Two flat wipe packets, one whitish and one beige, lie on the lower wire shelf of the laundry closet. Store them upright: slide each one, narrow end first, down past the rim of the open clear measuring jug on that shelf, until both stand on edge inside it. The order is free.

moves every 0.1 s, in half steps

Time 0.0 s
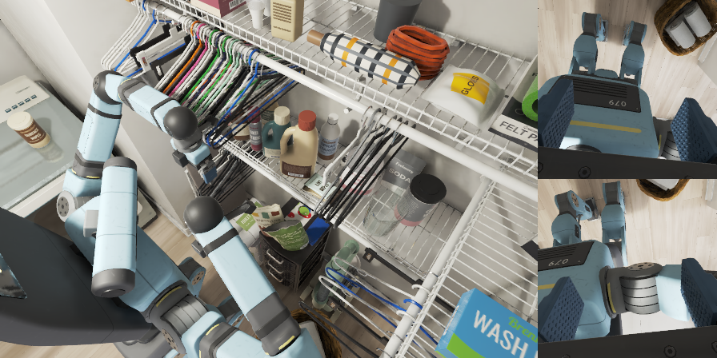C556 R463676318500600500576500435094e517666242 L443671376500600500576500435094e370649441

hold
R491510510501502504500e509504513
R478526527503508513500e519508528
R469540545504512522500e517504530
R461548556507514527500
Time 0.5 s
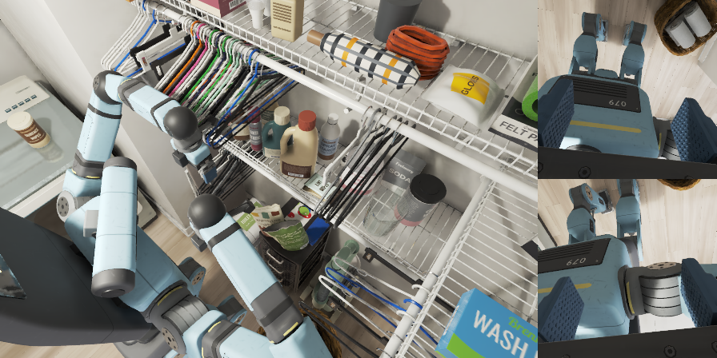C556 R458683325488599503571510430094e519667246 L443671376500600500576500435094e370649441

R458554559508516529500
R460556559508518529500
R464556561509518527500e511502528
R466558563511518528500e511502526
R469562564513518527500e515510527
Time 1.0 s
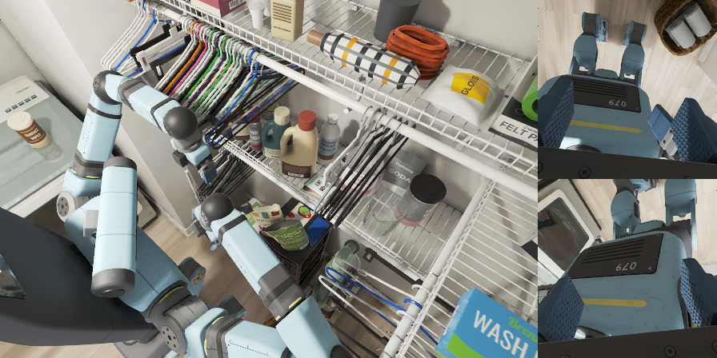C556 R447698342464592515553533422094e523667255 L443671376500600500576500435094e370649441

R476564564516518525500e517514528
R484558556515516521500e514514523
R492548543514514516500e510512517
R496532528509510511500
hold
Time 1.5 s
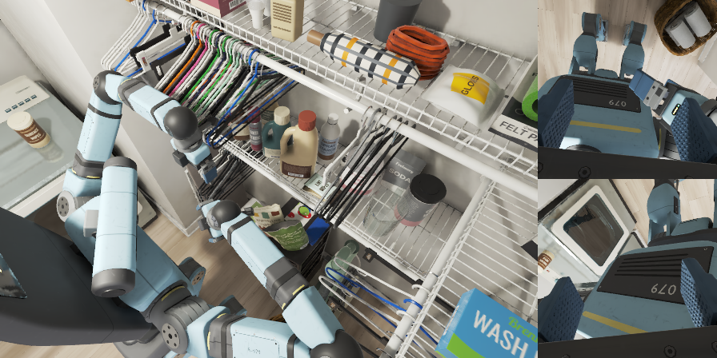C556 R444711354453584529537548421094e527670261 L443671376500600500576500435094e370649441

R499502502
hold
hold
R486496504502500507500
R461490512503500518500
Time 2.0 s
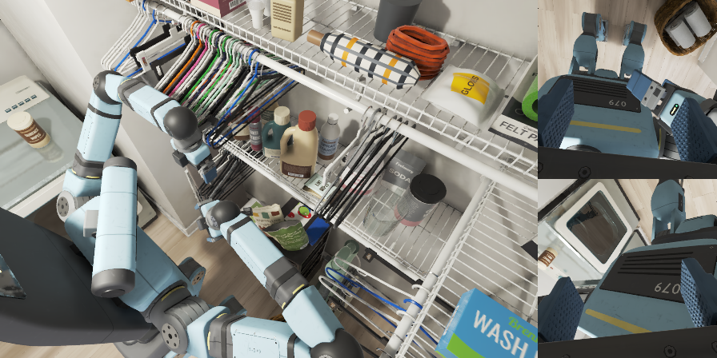C556 R442710354450581530535551421094e527670261 L443671376500600500576500435094e370649441

R440486521505498526500
R428484526507496533500e507496550
R426482527509496536500e508500554
R428480527508498538500e510506561
R430480526508498540500e514514568
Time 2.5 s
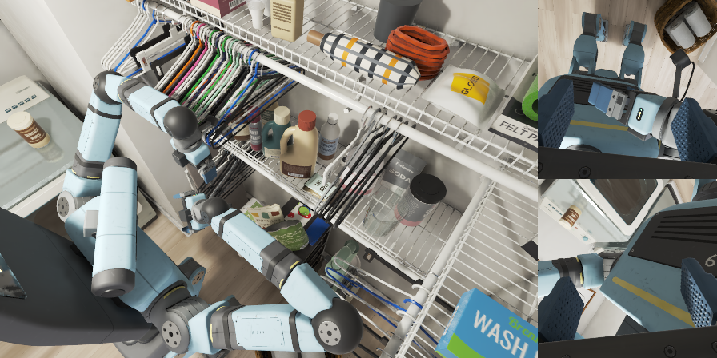C556 R422705361427560533519564426094e528670276 L443671376500600500576500435094e370649441

R432480527508496540500e514522577
R436480528508496538500
R437480530508496538500
R442480529508496540500
R446478530506496539500
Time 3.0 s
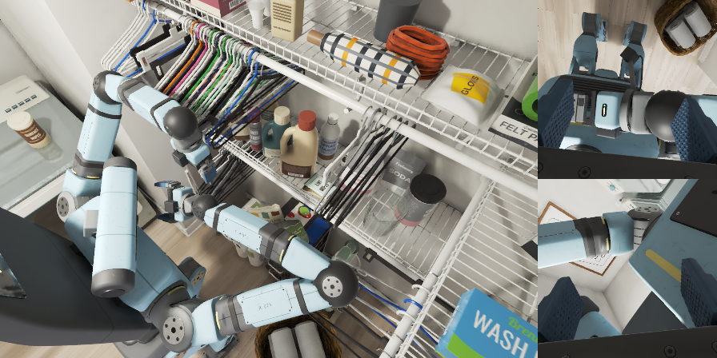C556 R405700369410528533497572430094e532678299 L443671376500600500576500435094e370649441

R450478532506496539500
R451478534506498539500
R455478535506498539500
R461476537506498537500
R468476539506500539500
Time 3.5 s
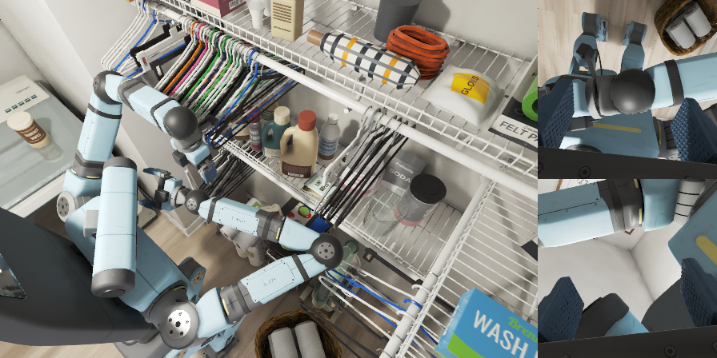C556 R393693379405494532473570434094e531701326 L443671376500600500576500435094e370649441

R475476539504500538500
R482478541502502538500
R490478543501504540500
R499480541501506540500
R509482540500506537500
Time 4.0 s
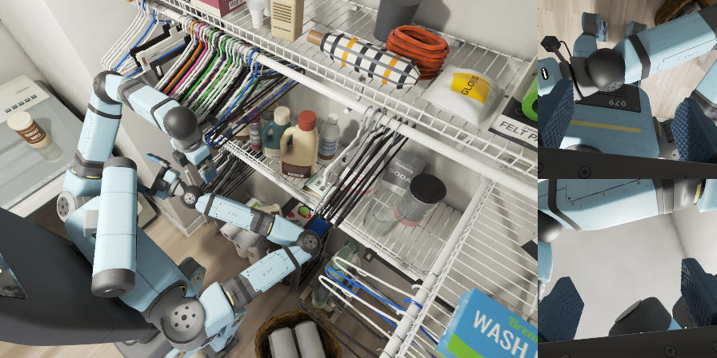C556 R390687390415460534448556436094e521735344 L443671376500600500576500435094e370649441

R518484538498508537500
R528488535496510536500
R535492531496512536500
R540494526494514536500e440616491
R546496521494514536500e440608485
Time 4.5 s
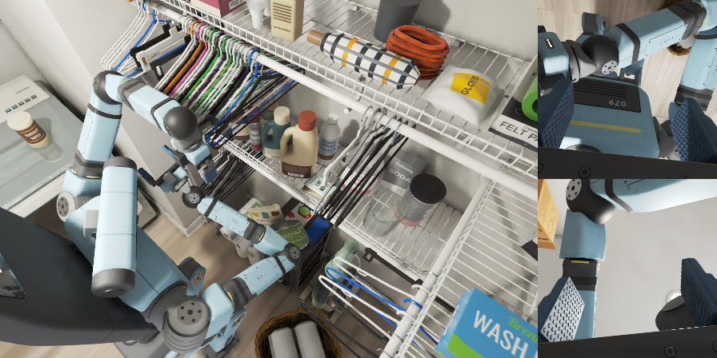C556 R399684399437436545426532441094e506767347 L443671376500600500576500435094e370649441

R551500518494514536500
R556506514493516533500
R557508510493516533500
R560510507493516533500
R563512505491518533500
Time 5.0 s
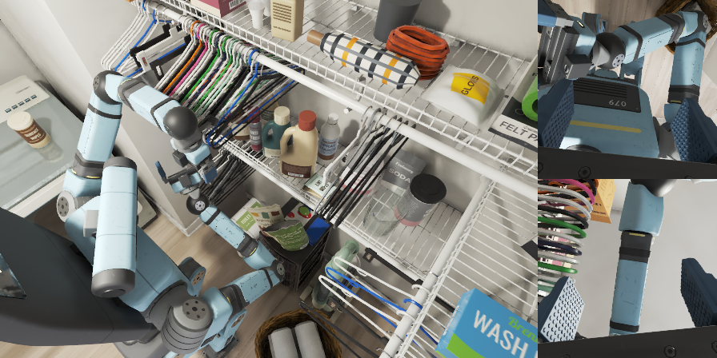C556 R416686402467424557412502452094e491791339 L443671376500600500576500435094e370649441

R566512502491518533500
R568516501491518533500
R569518499491518533500
R571518497491516533500
R572520495489516532500
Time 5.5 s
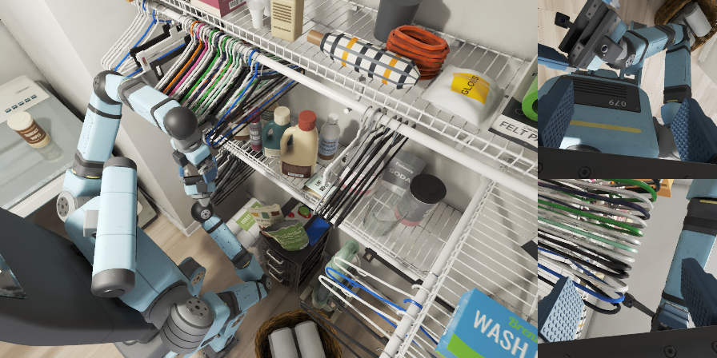C556 R435691402501425567410471468094e478805330 L443671376500600500576500435094e370649441

R574522494487516532500e458534474
R577524491487516532500e459530476
R577524491489516532500e469522479
R579524491487516532500
R580526489486516534500
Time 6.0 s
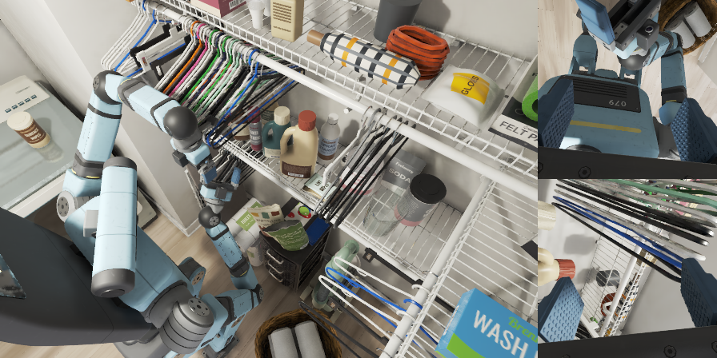C556 R457698399532439573420442487094e470812323 L443671376500600500576500435094e370649441

R580528487486514534500
R582530488484514533500
R585530486485514531500
R585530485484512533500
R587530485484512533500
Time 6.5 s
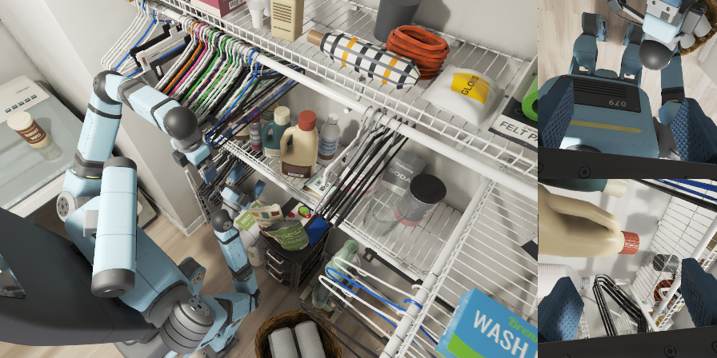C556 R480706395556464574441419505094e468813321 L443671376500600500576500435094e370649441

R587532485484512533500
R590534484483510532500e507496506
R590534482483510532500
R590534482484510533500
R591534480484510533500
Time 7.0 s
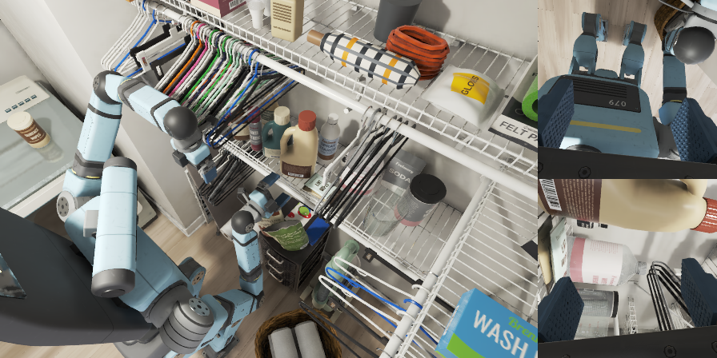C556 R505716390570495571470408523094e471812321 L443671376500600500576500435094e370649441

R593536480483508532500
R595538479482508534500e526486511
R596538477484508533500e523482513
R593540478484508533500e528482510
R585536478486508529500e531480509
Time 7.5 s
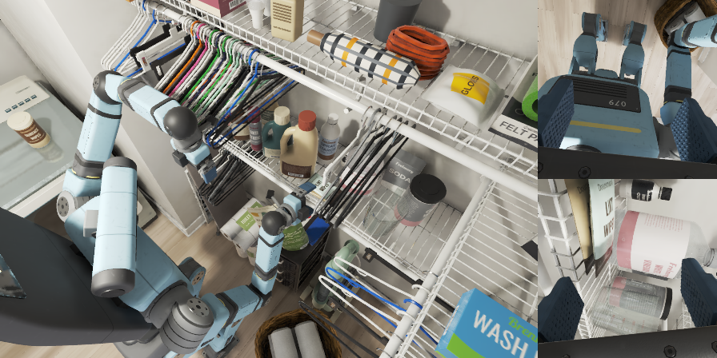C556 R531727384571528565501408538094e479808323 L443671376500600500576500435094e370649441

R569528482489506526500
R544518490493502517500
R518508495
hold
hold
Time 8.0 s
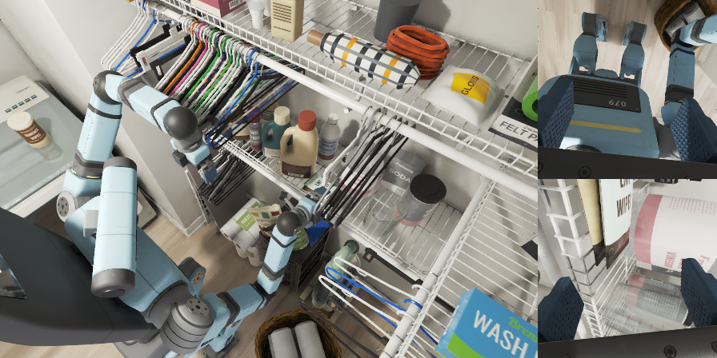C556 R538730382569537562511410542094e483805324 L443671376500600500576500435094e370649441

R499502504499502502500
R495514517497502510500
R493528533498502516500
R491538547500504523500
R487544553498504529500
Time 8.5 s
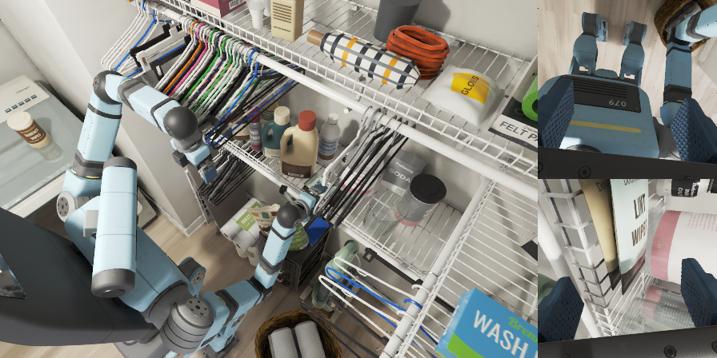C556 R537737390564548560525413543094e480805328 L443671376500600500576500435094e370649441

R487548554498502531500e463494544
R488546551498502529500
R492536535499502518500
R498526516500502508500
R499518504
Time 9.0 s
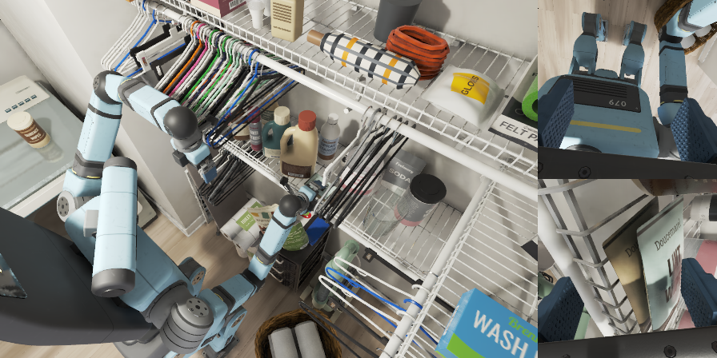C556 R535747400556559558541419543094e472804336 L443671376500600500576500435094e370649441

R498512499
R495506495
R489502487
R486502482
R485502479
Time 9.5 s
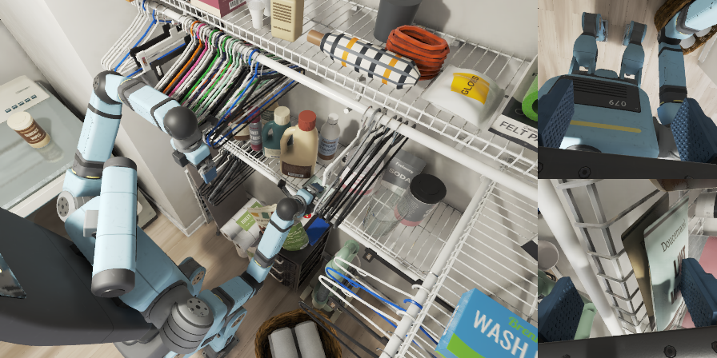C556 R532748397556559559540419542094e471806334 L443671376500600500576500435094e370649441

R485502481
R487502486500500500500
R491496493506502493500e485508494
R492490500512506487500
R489482503516508482500
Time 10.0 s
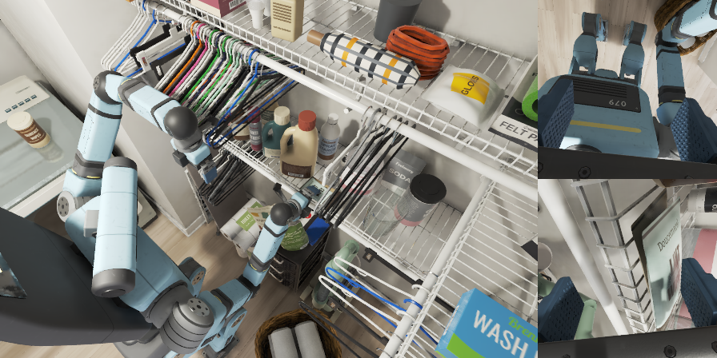C556 R529746394561551560536414536094e467809331 L443671376500600500576500435094e370649441

R489478503519510478466
R491482504519510476500
R494486507519510476500
R495490509521510477500
R495492511522510475500e465518478
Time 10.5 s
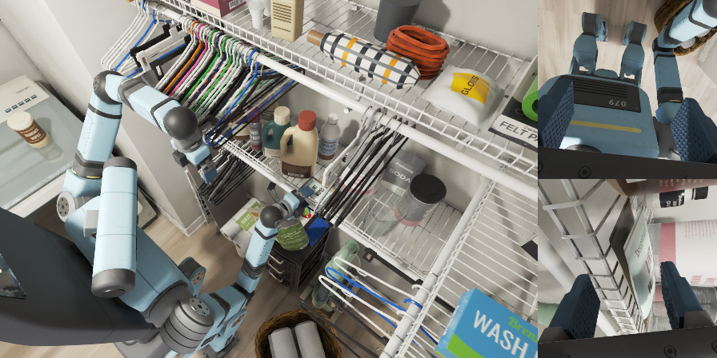C556 R527742396576524561518403516060e461814325 L443671376500600500576500435094e370649441

R495492511522510475500e464516480
R495492511519510476500e468514483
R495494509516508480500
R497496510513506485500
R499498504507504491500
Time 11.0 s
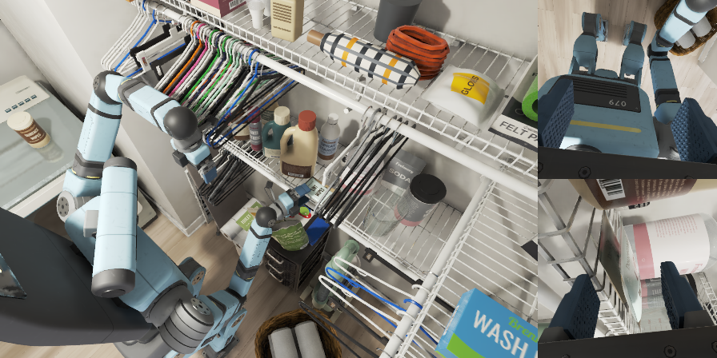C556 R526740399583501556501400501060e453817321 L443671376500600500576500435094e370649441

hold
hold
R500500500500500500460
R500500500500500500460
R500500500500500500460
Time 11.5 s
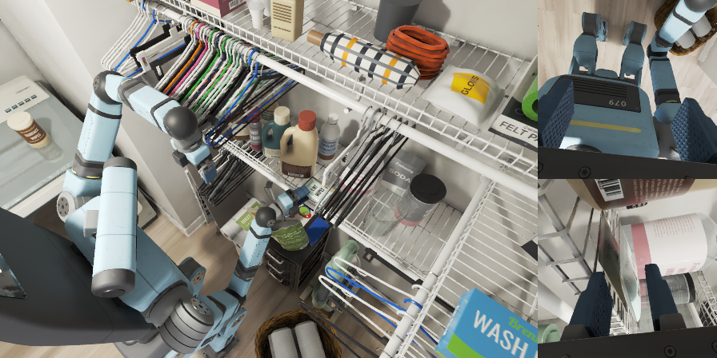C556 R526740399583500556500400500024e452818320 L443671376500600500576500435094e370649441

R500500500500500500466
hold
hold
R500500500500498500500
R501498496500490500500
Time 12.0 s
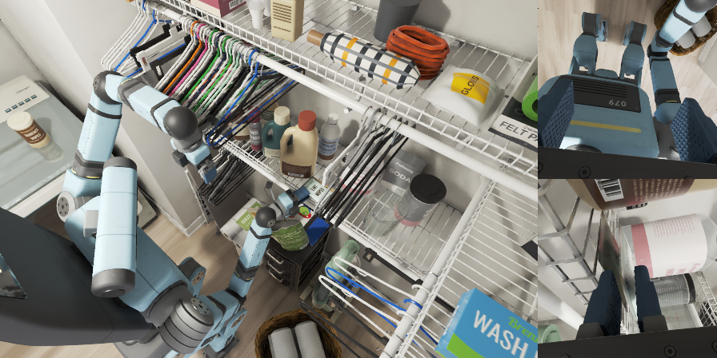C556 R526740399582500557500400500017e453818320 L443671376500600500576500435094e370649441

R500496492500480500500
R501496488500474500500
R501500488500470500500
R501500488500468500500
R501500488500466500500
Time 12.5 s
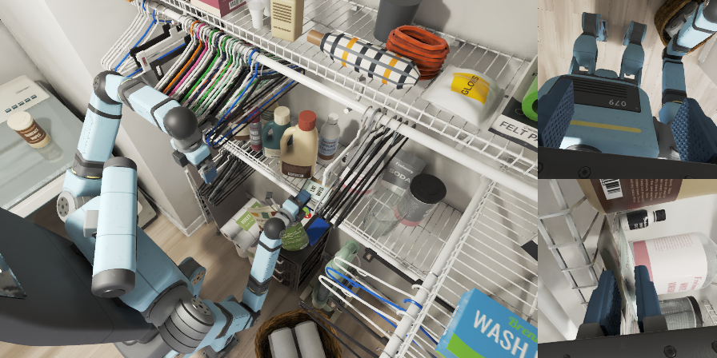C556 R526739396564500577500400500017e467818307 L443671376500600500576500435094e370649441

R504500487500466500500
R504500487500468500500e566484427
R505500489500468500500e564478429
R505500489500468500500e566472427
R505500489500472500500
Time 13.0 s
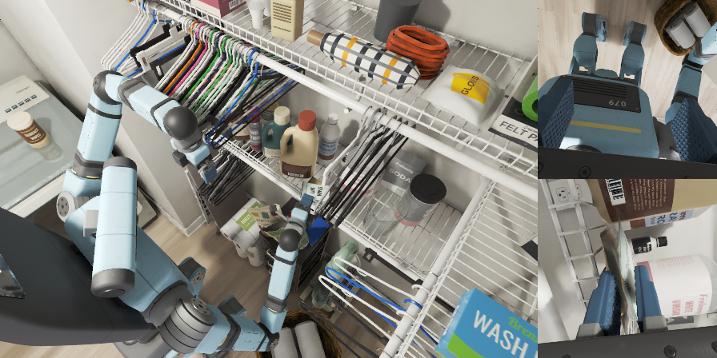C556 R527740393538500593500400500017e486813287 L443671376500600500576500435094e370649441

R504502493500480500517
R503502497500488500500
hold
hold
R498500501502502501500
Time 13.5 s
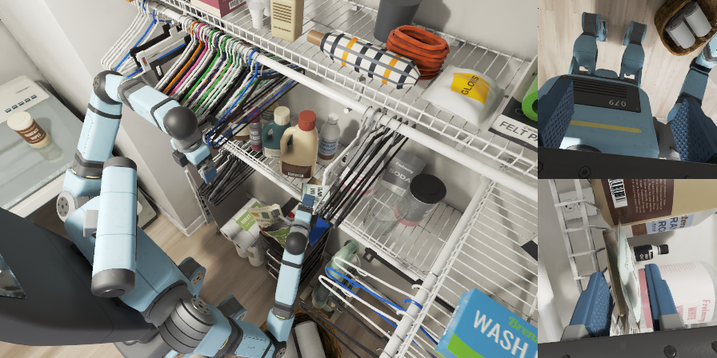C556 R528740392531500595500400500034e492810279 L443671376500600500576500435094e370649441

R496502507500510500500
R492502512500520500500
R487500517501526498500
R486498521500532500500
R488498521500534500500e418526591
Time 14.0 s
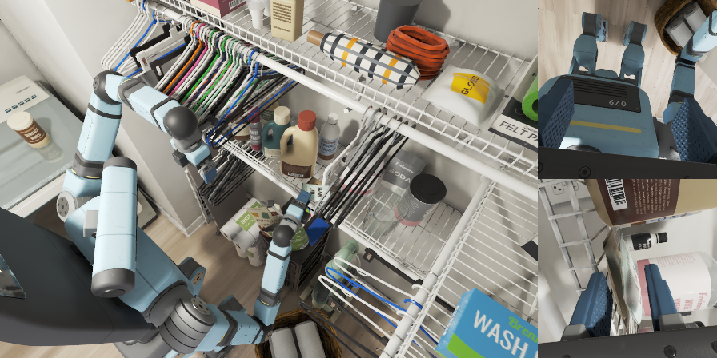C556 R525740396551500586500400500034e480816294 L443671376500600500576500435094e370649441

R489500524500534500500e415518588
R490502526500532500500e418510583
R491500524500532500500
R492500523500528500500
R493498517500522500500
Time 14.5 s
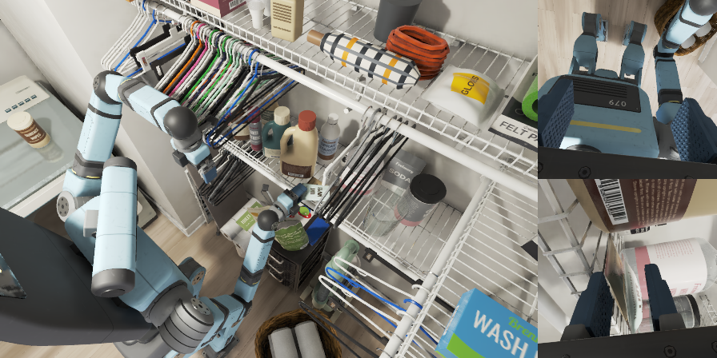C556 R523740402573500568500400500034e459818315 L443671377500600500576500435094e370649441

R497500510500512500500
hold
hold
hold
R499500502500502500496
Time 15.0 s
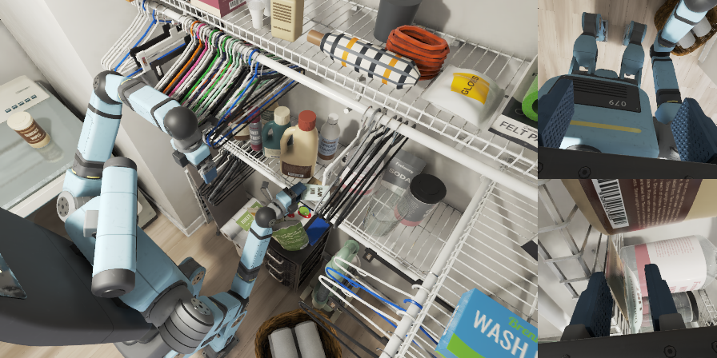C556 R522740403575500566500400500034e455818318 L443671376500600500576500435094e370649441

R501500504500504500466
hold
hold
hold
R501498496
